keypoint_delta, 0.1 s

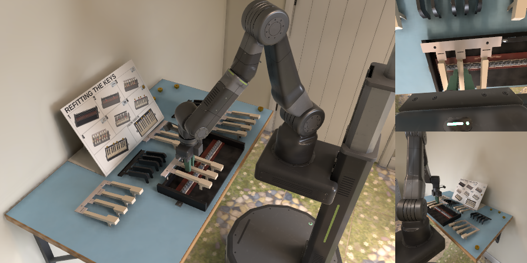R -20 917 935, 1 100 0, 45 0 89, 12. Base. Camera 1004, 1 63 78, 100 -1 0

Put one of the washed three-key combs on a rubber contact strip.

R500507499506499509495499488 B500500500
